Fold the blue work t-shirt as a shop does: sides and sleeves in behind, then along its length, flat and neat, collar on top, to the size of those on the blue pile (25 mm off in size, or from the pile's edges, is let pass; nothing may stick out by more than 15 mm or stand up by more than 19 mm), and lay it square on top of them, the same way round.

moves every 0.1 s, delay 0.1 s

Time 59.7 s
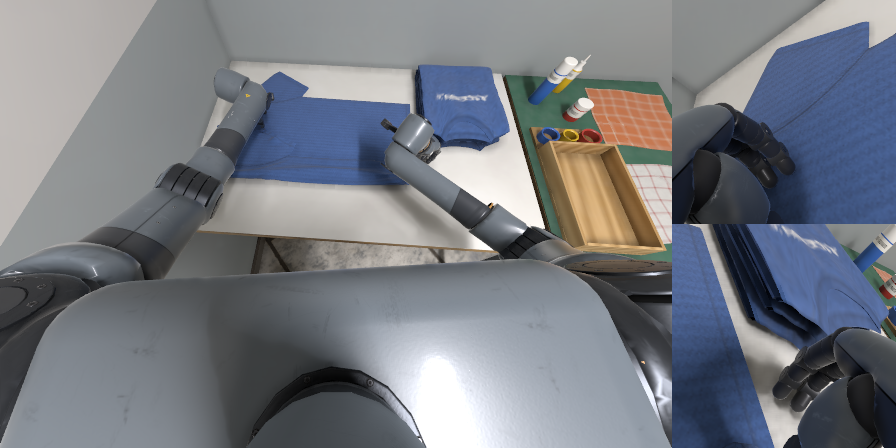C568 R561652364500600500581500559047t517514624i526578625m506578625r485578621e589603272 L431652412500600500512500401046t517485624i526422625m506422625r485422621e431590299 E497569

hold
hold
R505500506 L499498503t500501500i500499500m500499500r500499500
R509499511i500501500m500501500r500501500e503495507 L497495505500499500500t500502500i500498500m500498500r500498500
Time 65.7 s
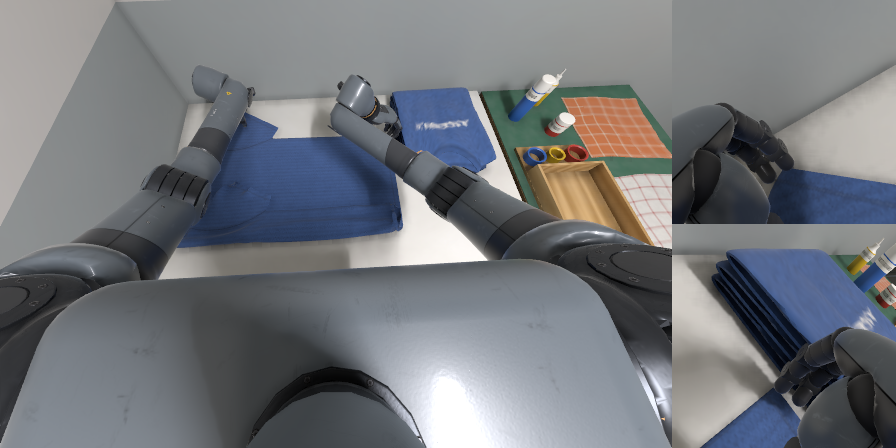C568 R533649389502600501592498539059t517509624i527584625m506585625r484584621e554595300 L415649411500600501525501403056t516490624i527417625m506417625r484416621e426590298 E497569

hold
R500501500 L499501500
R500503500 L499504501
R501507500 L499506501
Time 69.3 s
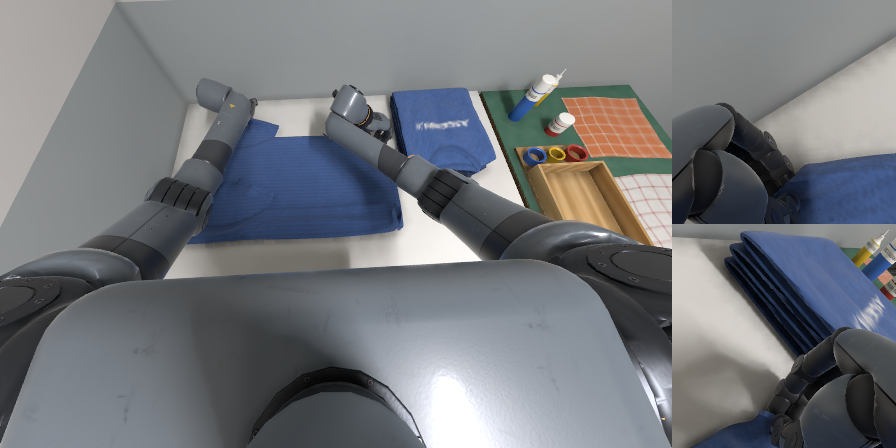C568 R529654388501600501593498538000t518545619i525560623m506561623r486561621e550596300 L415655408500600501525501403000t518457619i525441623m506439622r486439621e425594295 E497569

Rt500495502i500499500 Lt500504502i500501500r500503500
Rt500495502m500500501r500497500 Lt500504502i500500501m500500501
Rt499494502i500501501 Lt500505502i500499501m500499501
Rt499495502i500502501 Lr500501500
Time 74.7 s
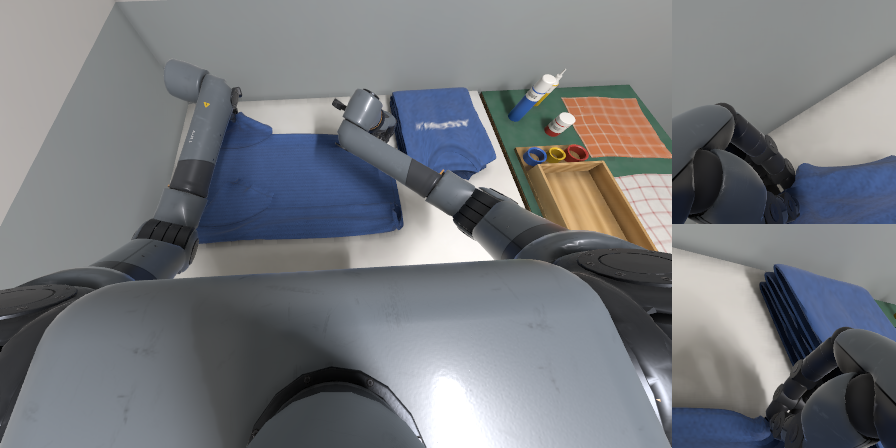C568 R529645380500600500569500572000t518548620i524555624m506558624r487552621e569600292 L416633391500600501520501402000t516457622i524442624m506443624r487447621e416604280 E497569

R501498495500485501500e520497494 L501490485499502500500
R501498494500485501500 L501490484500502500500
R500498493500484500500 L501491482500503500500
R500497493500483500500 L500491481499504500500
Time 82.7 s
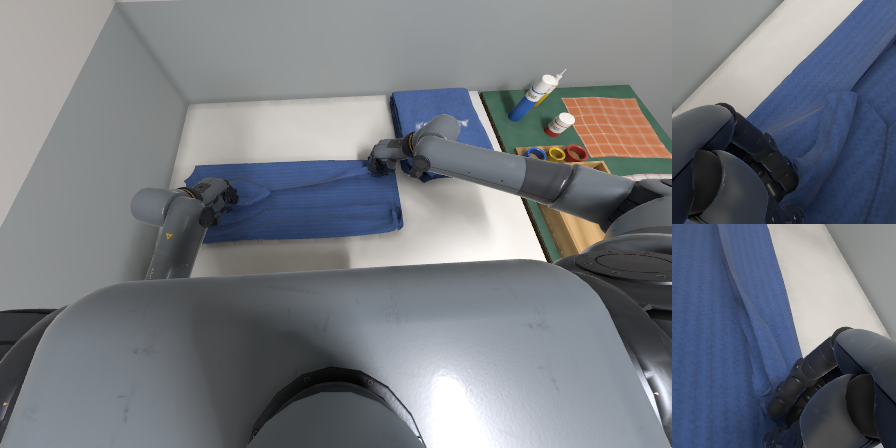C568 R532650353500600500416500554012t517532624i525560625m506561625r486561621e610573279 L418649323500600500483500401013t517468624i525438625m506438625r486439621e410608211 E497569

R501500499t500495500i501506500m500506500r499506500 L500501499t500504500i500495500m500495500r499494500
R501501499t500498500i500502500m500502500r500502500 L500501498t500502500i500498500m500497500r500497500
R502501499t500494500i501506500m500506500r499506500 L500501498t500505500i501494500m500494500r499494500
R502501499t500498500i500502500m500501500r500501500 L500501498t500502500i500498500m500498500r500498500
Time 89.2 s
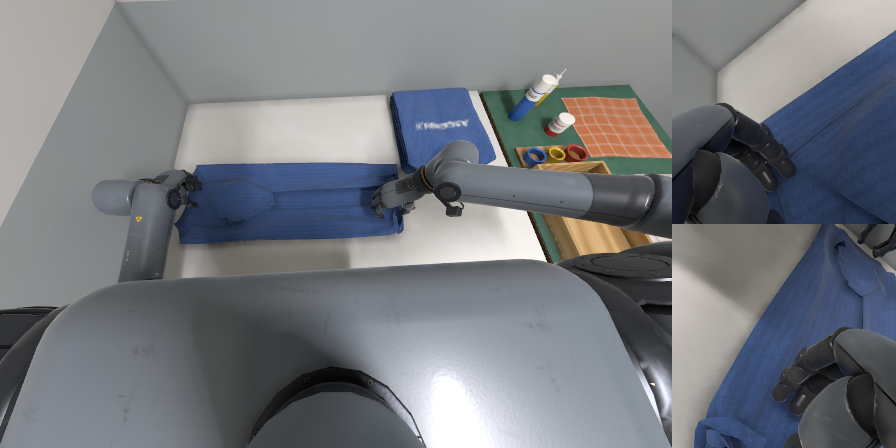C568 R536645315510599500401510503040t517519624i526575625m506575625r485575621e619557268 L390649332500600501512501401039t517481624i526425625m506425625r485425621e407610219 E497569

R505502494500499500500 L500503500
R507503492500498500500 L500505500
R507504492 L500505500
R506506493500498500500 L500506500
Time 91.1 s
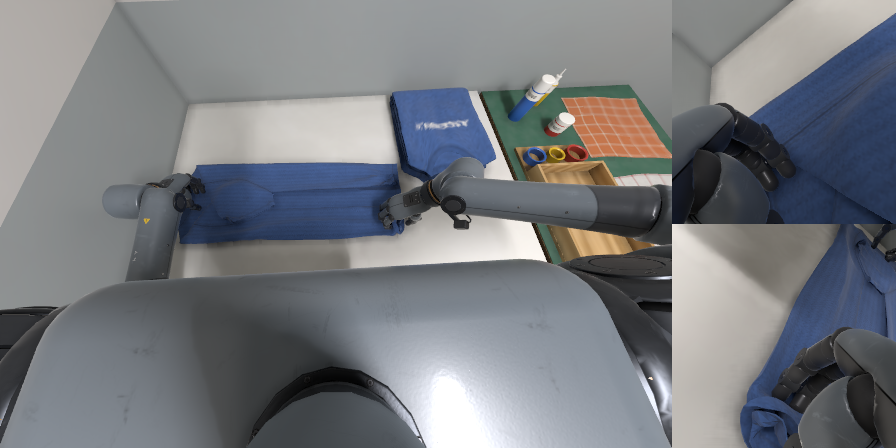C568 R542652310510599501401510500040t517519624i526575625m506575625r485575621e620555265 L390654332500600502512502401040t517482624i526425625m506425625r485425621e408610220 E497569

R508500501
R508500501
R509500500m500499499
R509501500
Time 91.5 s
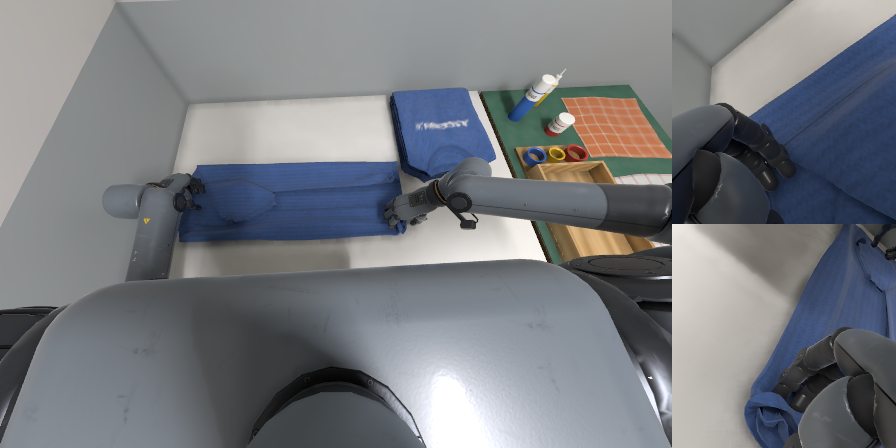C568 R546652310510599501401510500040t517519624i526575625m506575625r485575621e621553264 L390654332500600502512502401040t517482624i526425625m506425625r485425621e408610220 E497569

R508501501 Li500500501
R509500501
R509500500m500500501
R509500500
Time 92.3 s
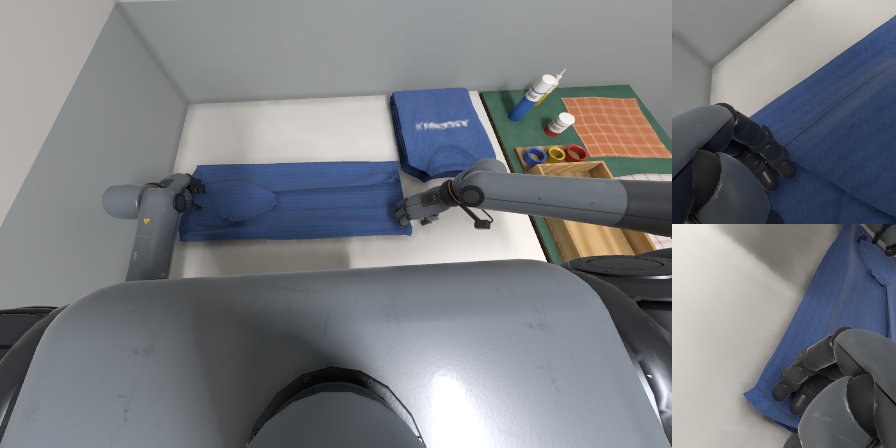C568 R553652310510599501401510500040t517519624i526575625m506575625r485575621e622548261 L390654332500600502512502401040t517482624i526426625m506425625r485425621e408610220 E497569

R508501500 Lt501498500
R508500501
R506500501
Ri500497499
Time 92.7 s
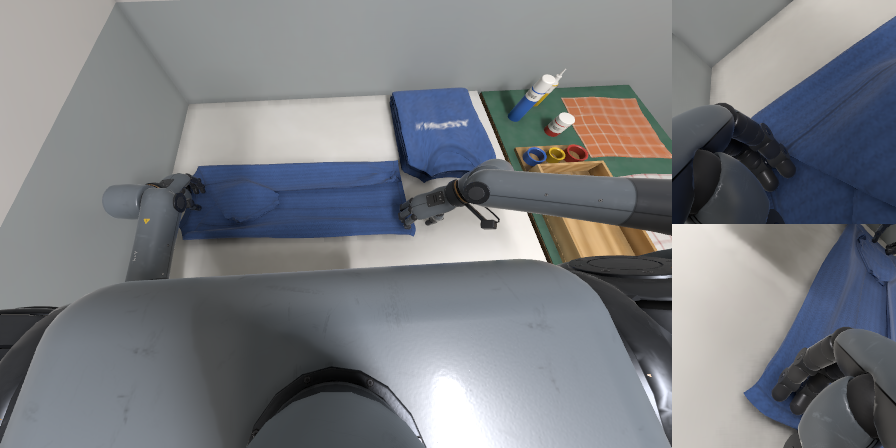C568 R557652310510599501401510500040t517519624i526575625m506575624r485575621e622546261 L390654332500600502512502401039t517481624i526425624m506425625r485425621e408610220 E497569

hold
Lt500499500
Ri500499500
hold
R499501501m500499501
hold
Ri500500501
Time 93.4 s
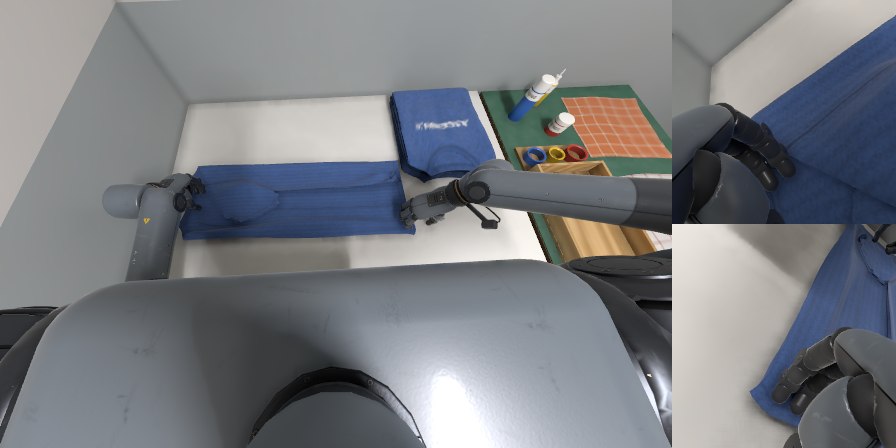C568 R557652310510599501401510500039t517519624i526573624m506575625r485575621e622546261 L390654332500600501512501401039t517481624i526425624m506425625r485425621e408610220 E497569

Ri500501501
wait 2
R499493502i500501500
R498485503500500501500i500502500
R496483505m500500499
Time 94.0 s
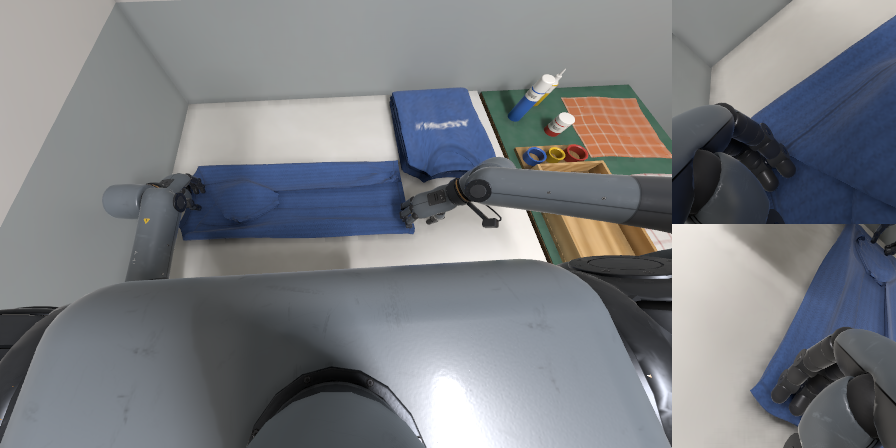C568 R556650310510600501400510500039t517519624i526574625m506574625r485575621e622546260 L390654332500600501512501401039t517481624i526425624m506425625r485425621e408610220 E497569

R494486509499500502500
R489490517499501503500
R484492524500502503500i500499500
R480495528500502503500
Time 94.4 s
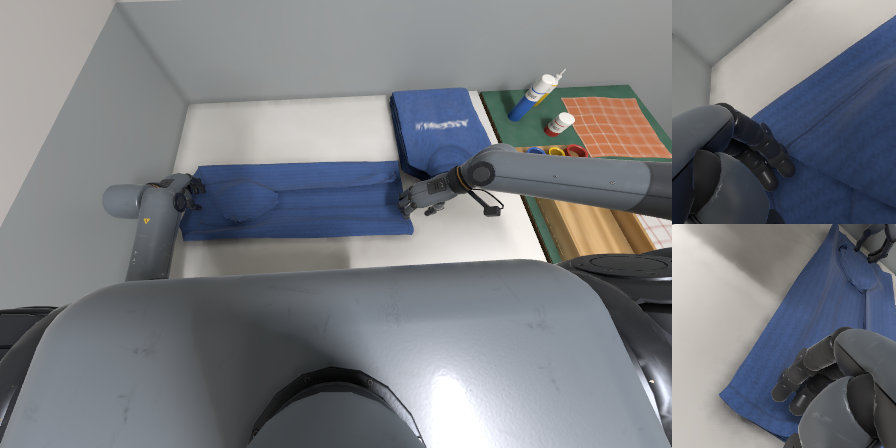C568 R553644316506600500400506501040t517519624i526575625m506574624r485575621e622544262 L390654332500600501512501401039t517481624i526425624m506425625r485425621e408610220 E497569

R479497529500502503500
R479500527500501502500
R480502525
R481504522501500502500 Lt500499500
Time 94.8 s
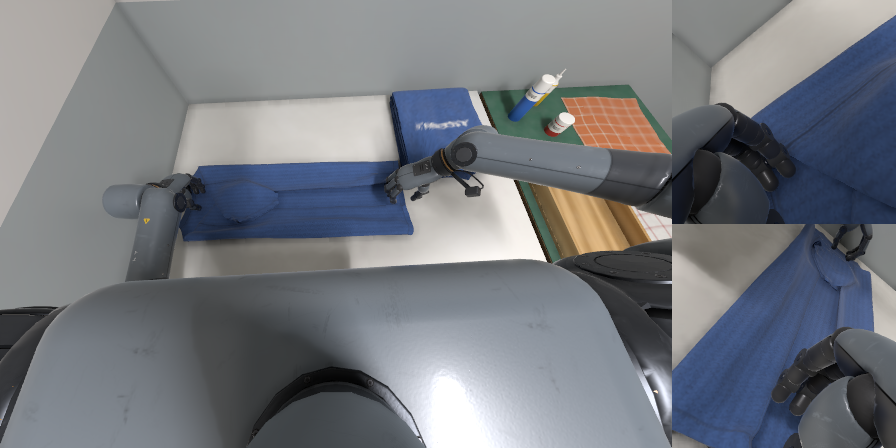C568 R544643327503600500400503503039t517519624i526574625m506574624r485575621e619553269 L390654332500600501512501401039t517481624i526425624m506425625r485425621e408610220 E497569

R483506519e491514516 Lt500500501
R485506516500500502500 Lt500500501
R488505513 Lt499500500
R493504507 L500503499t500500499
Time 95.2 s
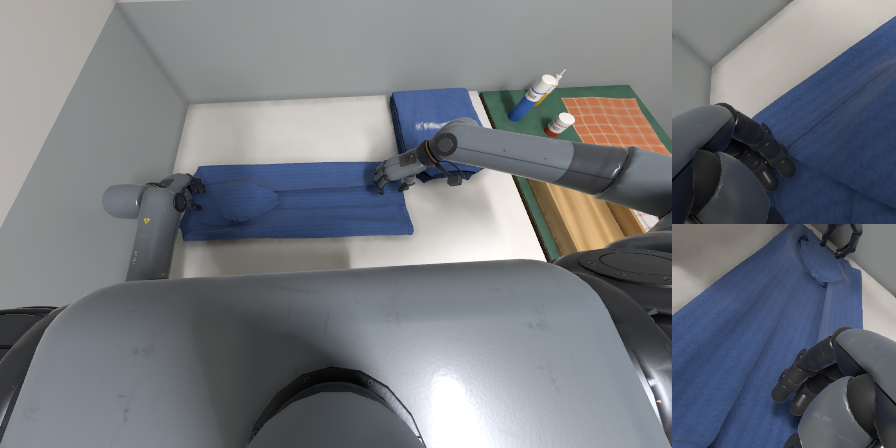C568 R537646335500600500400500503039t517519624i526574625m506574624r485575621e615561276 L390654332500600501512501401039t517481624i526425624m506425625r485425621e408610220 E497569

hold
hold
hold
hold
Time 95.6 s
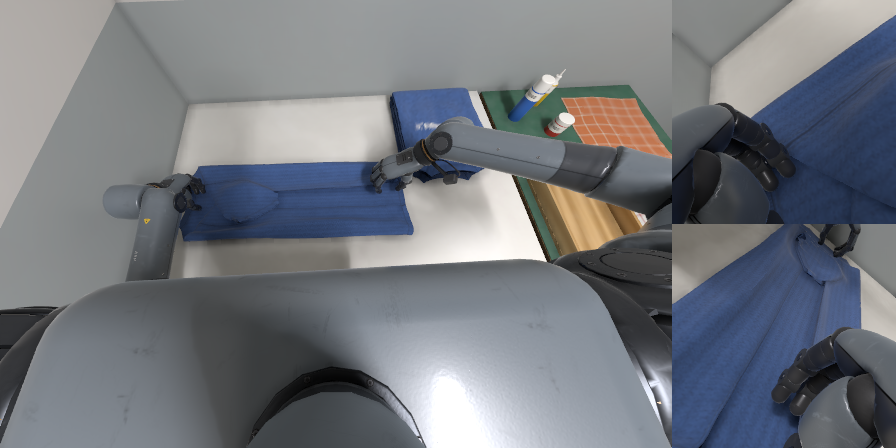C568 R536646336500600500400500503039t517519624i526574625m506574624r485575621e614562278 L390654332500600501512501401039t517481623i526425624m506425625r485425621e408610220 E497569

R500503500
R501506499
R501509498500499500500 Lt500500501
R501511498500498501500
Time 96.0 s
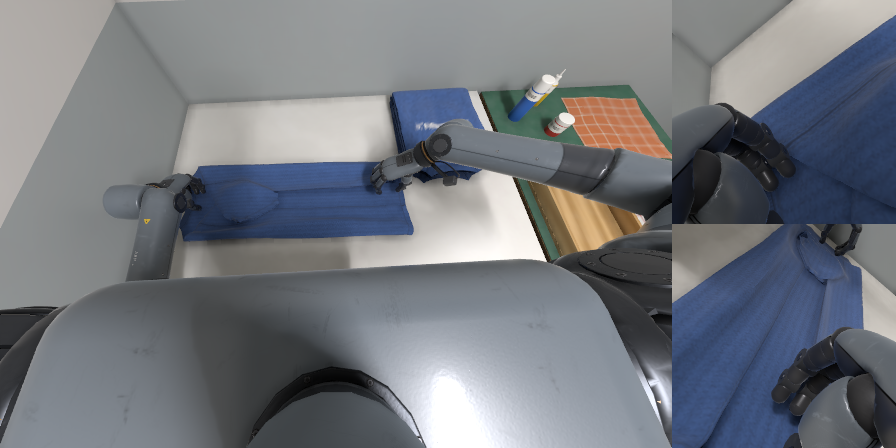C568 R537648336500600500400500503039t517519624i526574625m506574624r485575621e614563278 L390654332500600502512501401039t517481623i526425624m506425625r485425621e408610220 E497569

R501512498
R501512498500499500500
R500510498500499500500
R500508498501499500500
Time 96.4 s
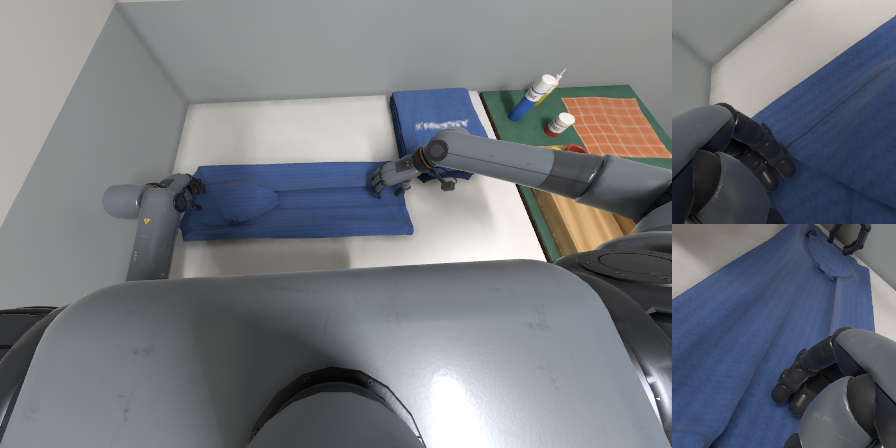C568 R537653335499600500400499500039t517519624i526574625m506574624r485575621e613566278 L390654332500600501512501401039t517481624i526425624m506425625r485425621e408610220 E497569

hold
R501504499 Lt500501500
Ri500501500
Rm500501501
B499500500
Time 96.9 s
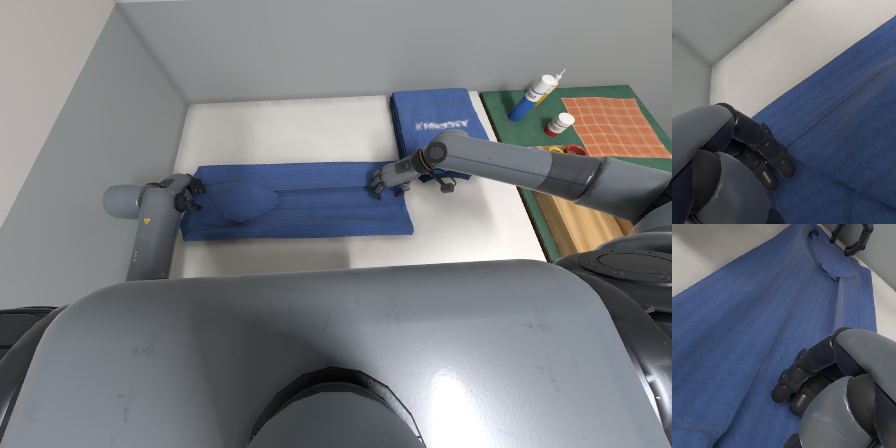C568 R537654335499600501400499500040t516518624i526574625m506574624r485575621e613566278 L390654332500600502512502401039t517481624i526425624m506425625r485425621e408610220 E497569

Lt500502500 B490500500
Rt501501500i500501499 B475500500
B461500502
B456500503
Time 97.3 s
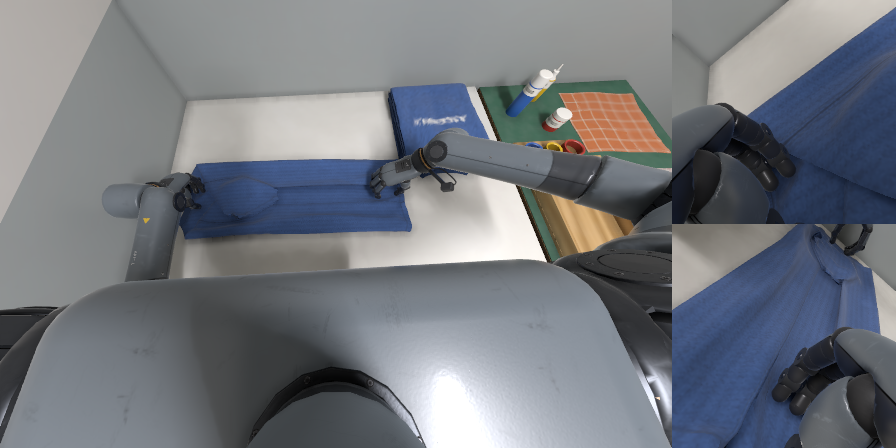C569 R537654335499600501400499500039t516519623i526575624m506575625r485575621e613566278 L390654331500600501512501401037t517479623i526425624m506425625r485425621e408610220 E497569

Lt500504500 B460500503
R500504500499500500500 Lt500504500 B472500503
Ri500499501
hold
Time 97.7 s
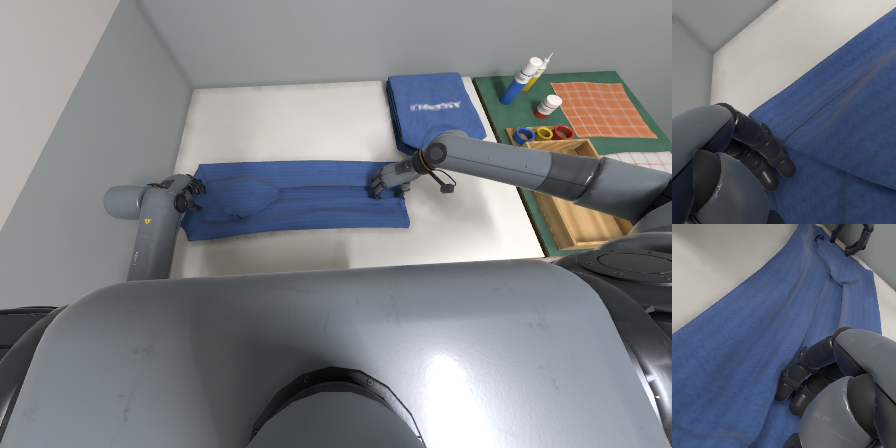C568 R537654336499600501400499500039t517519623i526575624m506575625r485575621e614567280 L390654333500600502512502401041t517482623i526425624m506425625r485425621e408611222 E497569

R500504503t501500500 Lt500499500r500503500
Lt500492499i500502500m500502499r500505500
Rt499499500 Lt500487499i500504500m500503500
Rm500501500 Lt500486498i500505499m500503499
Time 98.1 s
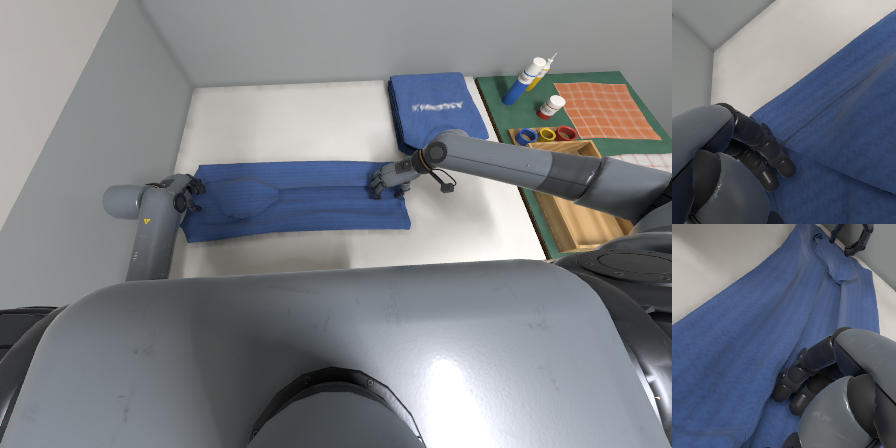C568 R537654335499600501400499500039t518520623i526575625m506575625r485575621e613566278 L390654332500600501512501401039t517481623i526426624m506426624r485428621e408610220 E497569

Lt500492499i500504500m500503500r500502500
Lt500497500r500503500
Lt500502501r500504500
Rt499498501 Lm500501500
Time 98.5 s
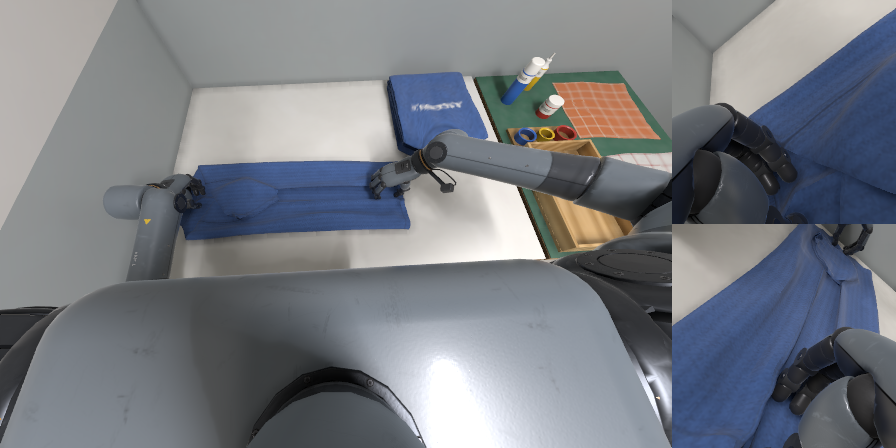C568 R537654335499600501400499500039t517520623i526575625m506575624r485575621e614566278 L390655332500600502512502401025t517472622i526430624m506430624r485431621e408610220 E497569

R500500501500500500500 L500500501m500502500r500503500
R500499501t499497501
R500494501500501499500 Lt500502501
R499488501500502497500 Lr500501500
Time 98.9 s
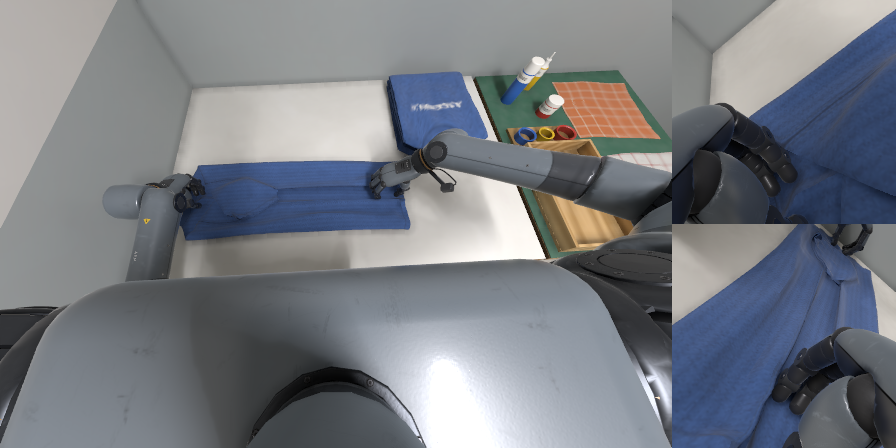C568 R537653335499600501400499500040t517518624i526575625m506575625r485575621e613566277 L390654332500600501512501401026t517473623i526430624m506431624r486435621e408610220 E497569

R498484501500502496500t500500499m500499500
R498485503500502496500t500501499 L500501499r500501500
R497488506500503497500
R497491509500504497500
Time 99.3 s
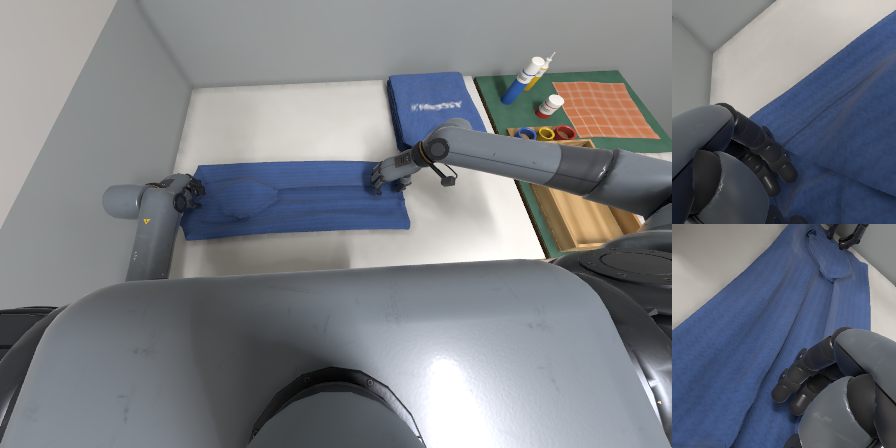C568 R536647336504600501400504503040t517518624i526575625m506575625r485575621e614563278 L390654332500600501512501401026t517474623i526430624m506431624r486436621e408610220 E497569

R495493512500504497500 Lr500501500
R493495516500504498500
R493496519500504498500
R493498520500504498500 Lt500502500
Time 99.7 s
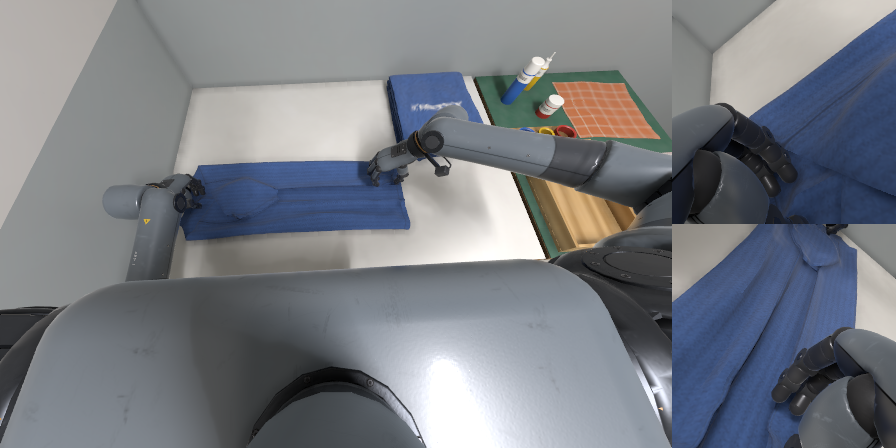C568 R534644342508600500401508509040t517518623i526575625m506575625r485575621e612563281 L390654332500600501512501401026t517473623i526430624m506431624r486437621e408610220 E497569

R494498518500503499500
R495499514500502499500
R497499508
hold
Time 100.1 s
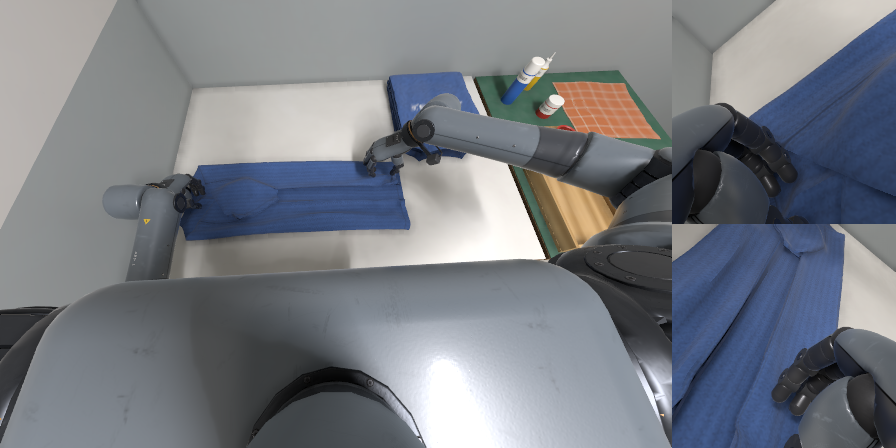C568 R532643349510599499401510513040t517518623i526575625m506575625r485575621e609566285 L390654332500600501512501401027t517474623i526430624m506432624r486437621e408610219 E497569

hold
hold
hold
R500500496 L501495499500503500500
R500500490500499501500 L502489498500506500500t500502500i500499500m500499500r500497500
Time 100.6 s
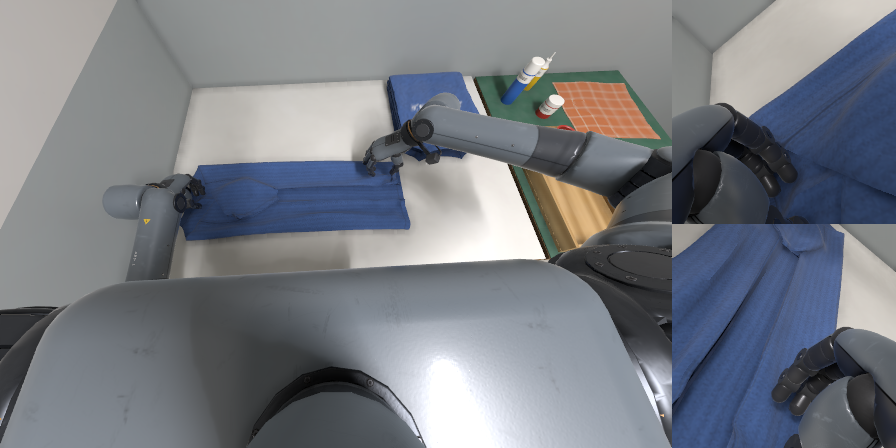C568 R532643349510599500401510513040t517518623i526575625m506575625r485575621e609566286 L390654332500600501512501401027t517474623i526430624m506431624r486437621e408610219 E497569

R500499486 L503485497501508500500t500503501m500498501r499493500
R501498485500499501500 L504486496501509500500t500502500
R501499484500498502500 L507489494500510500500
R501500482499498502500 L509493493500511500500t500498500i500501501m500501500r500499500
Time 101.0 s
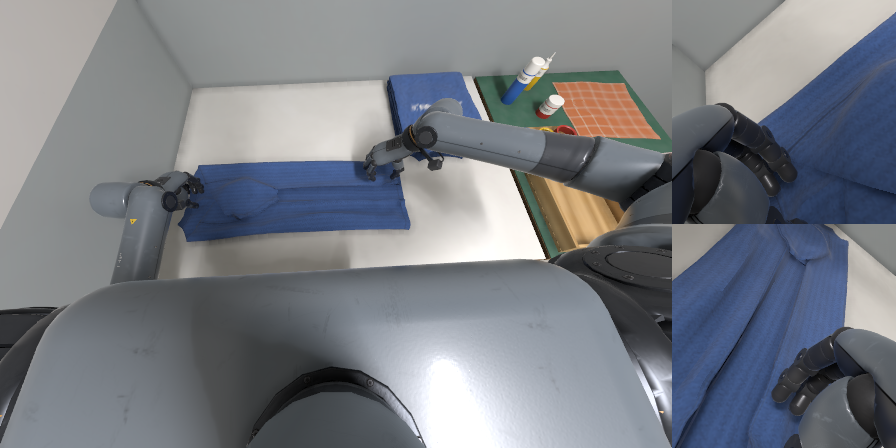C568 R532643344509600500401509512040t517518623i526575625m506575625r485575621e611565283 L392649330500600502501502400031t517477624i526430624m506430625r485431621e404607218 E497569

R500500480499498502500 L513495490500512500500t500496499i500500501r500501500
R500499479500498502500 L516495487500512500500t500491499i500503500m500503499r500502500
R500499479500497502500e507491491 L520495485500513500500t499500500i500502500m500501500r500502500
R500500478500497502500 L523496484500514499500t500495500i500505499m500502500r500503500
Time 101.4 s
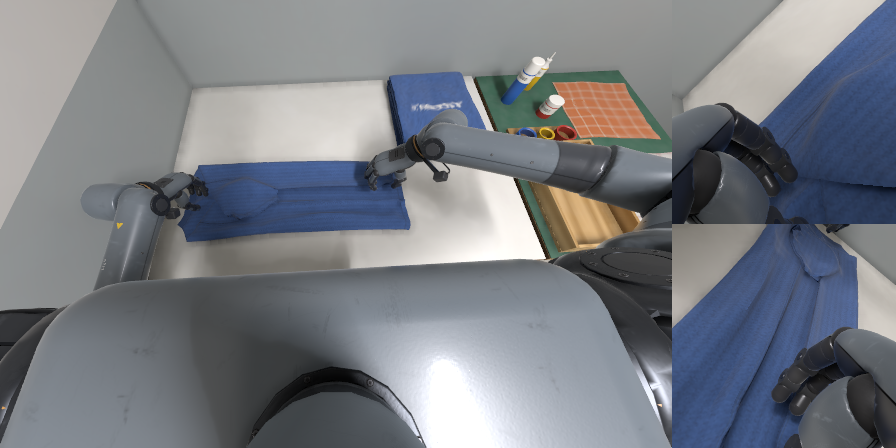C568 R532643335506600500401506509040t517518623i526575625m506575625r485575621e614563278 L397647326500600502484502401026t517473623i526430625m506431625r485431621e401604213 E497569

R500501479500498502500 L523497483500514499500t500502501i500502500
R500501479499498502500 L523498483500514500500t500497500i500503500r500503500
R500502479499498502500 L523498484500513500500t501490498i499507499m500504499
R500504480500498501500 L522499485500513500500t500499500i500501500m500501500
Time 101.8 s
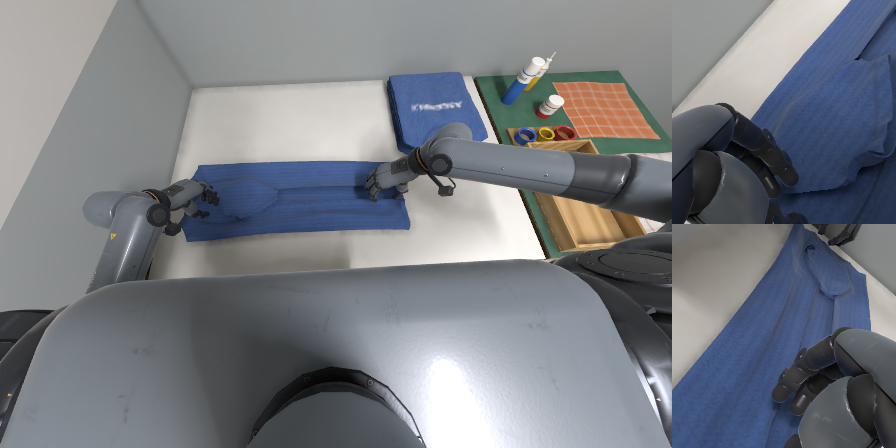C568 R532643326503600500400503505040t517518623i526575625m506575625r485575621e617559274 L407645319500600502464502407022t517472623i525434625m506433625r486434621e399599208 E497569

R500506481500498501500 L519502486500512499500t501492498i500504499m500503499
R499507483500498502500 L517505487500511499500t499505501i500498500m500501500
R499507484 L516508488500511500500
R500507486500498501500 L515509490500510500500i500498501m500500501
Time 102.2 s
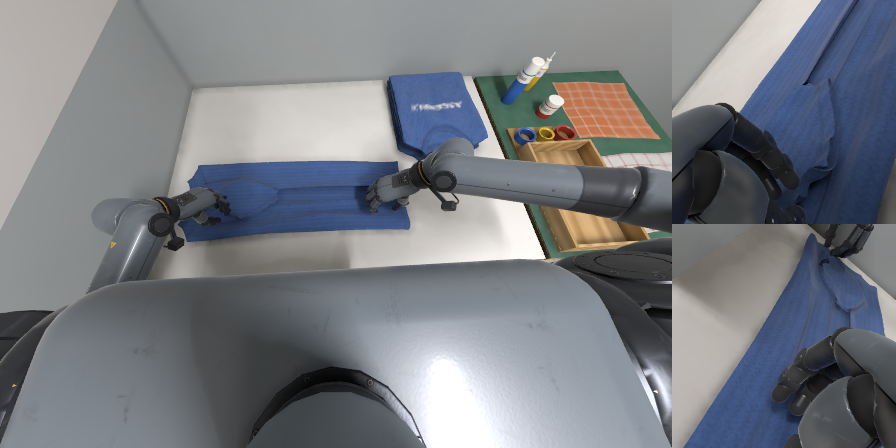C568 R531645318501600500400501502040t517518623i526575625m506575625r485575621e618559270 L415646313501600502448502415012t517465622i525438624m506436624r486435621e397596204 E497569

R500507487 L512509492499508500500
R499505490500499501500 L510508493499506500500
R499503494 L506504496500504500500
L502501498
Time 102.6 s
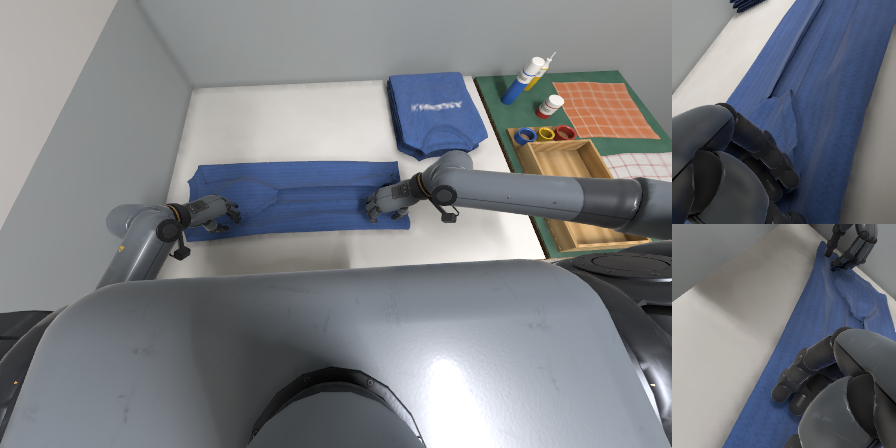C568 R531648313499600500400499500040t517518623i526575625m506575625r485575621e619559268 L421650309501600501437501422018t516470623i525436625m506436625r486435621e396594203 E497569

hold
hold
R500503501 L500503500
R500506500 L500506500
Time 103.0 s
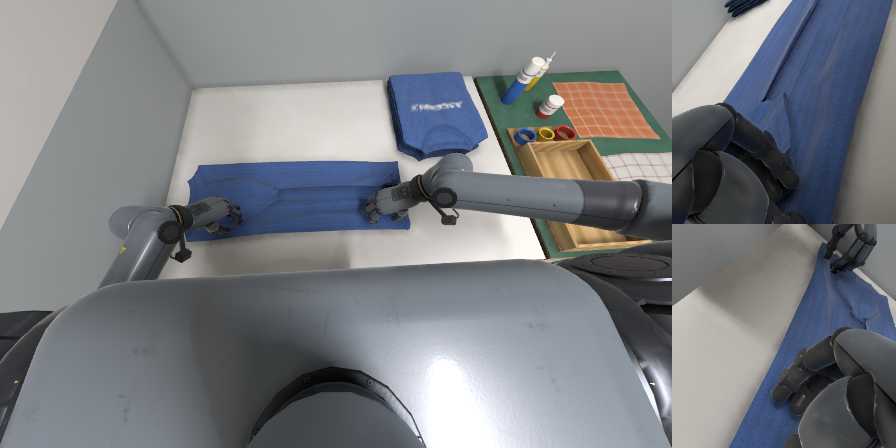C568 R531649312499600500400499500040t517518623i526575625m506575625r485575621e619559268 L421650308501600501436502423018t516471623i525436625m506436625r486435621e396594203 E497569

R501509500 L500508500
R500510500 L500508500
R500510500 L500508500
R500508500 L500507499
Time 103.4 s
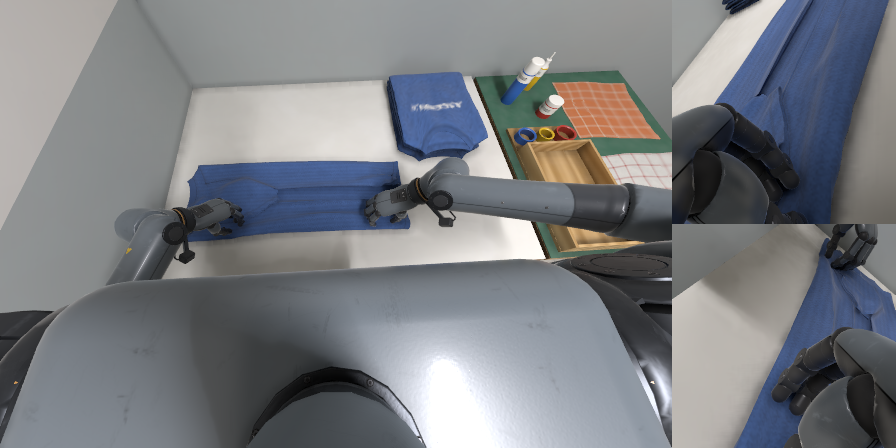C568 R531653312499600500400499500040t517518623i526575625m506575625r485575621e618561268 L421653308501600502436502423018t516471623i525436625m506436625r486435621e396595203 E497569

L500505499
Le503503500
Rm500501501 L500504500t501501501
Rt501501501
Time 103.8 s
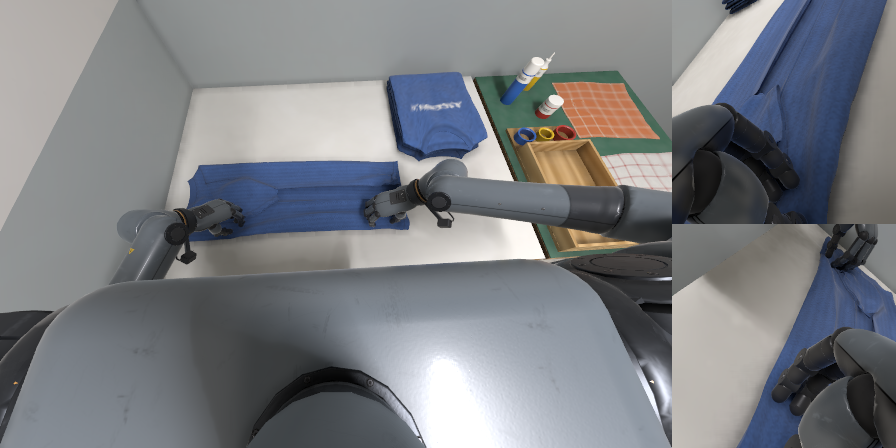C568 R531653312499600500400499500040t516518623i526574625m506574624r485575621e618562269 L421654309501600502436502423018t516470623i525436625m506436625r486435621e397595203 E497569

R501503499i500501500 L500504499
R502503497 L501504496m500499500
R503503493t501501500m500502501 L502504492t501501500
R504503490 L503504489
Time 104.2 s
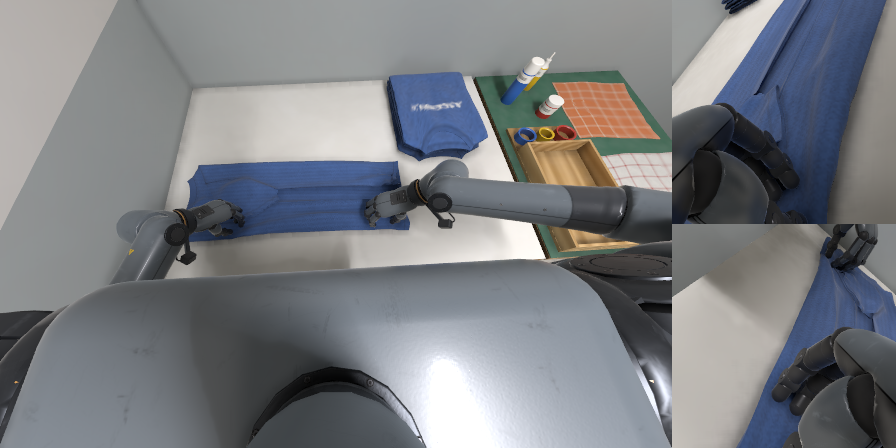C568 R531653312499600501400499500039t517519624i526575625m506574624r485575621e618562268 L421654308501600502436502423018t516470624i525436625m506435625r486435621e397595203 E497569

R506503488 L504504488t502502500i500499499
R506503486 L505504487
R506503486 L506504487t502503501r500500499
R508503487 L507503486t501503501
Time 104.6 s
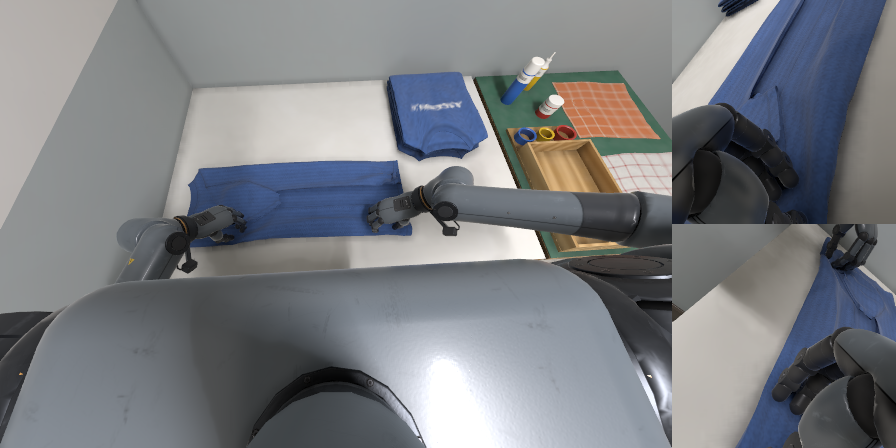C568 R533653307499600501400499500039t517520624i526575625m506575625r485575621e620560265 L423654303501600502436502423018t517469623i525435624m506435625r486435621e399593199 E497569

R509503487 L508503486t500499500m500501500r500504500
R512503487t501498499 L509504487t500494499i500502500m500502500
R513503487i500499499 L511504488t501493498i500503500m500502499
R515503489m500499500 L514503489r500502500
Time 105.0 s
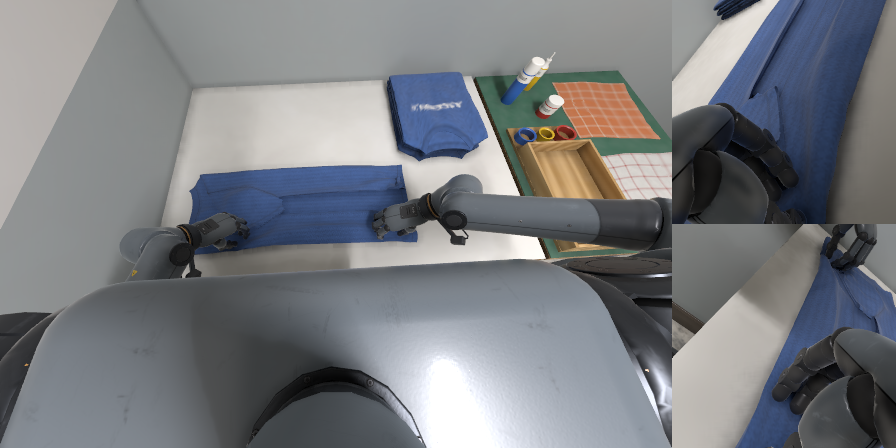C568 R537653302499600501400499500039t517520623i526575625m506576625r485575621e621556262 L426654298501600502436502423014t516467623i525436624m506436624r486438621e401591194 E497569

R516503490t500498500 L515503490t501498500m500501500r500502500
R517503491m500499500 L516502492t500502501i500499501
R518502492t500501501r500496500 L517502493t500503501
R519502494t500506500i500498500m500498500r500495500 L517503494r500502500e512504495
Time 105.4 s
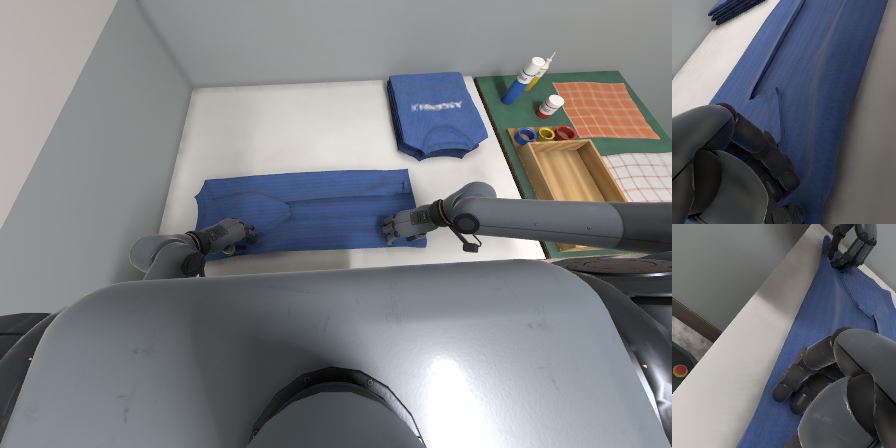C568 R543653298499600501400499500040t517519623i526574624m506575624r485575621e622550259 L433654294501600502436502423010t517464622i525438624m506438624r486440621e404591191 E497569

R518503496t500509499i500496500m500497499 L517503495i500499500
R517503497r500497500 L516503496t500502501
R516502497t500502500m500497500r500498500 L515503497
R515502498t500498501r500498500 L514502498
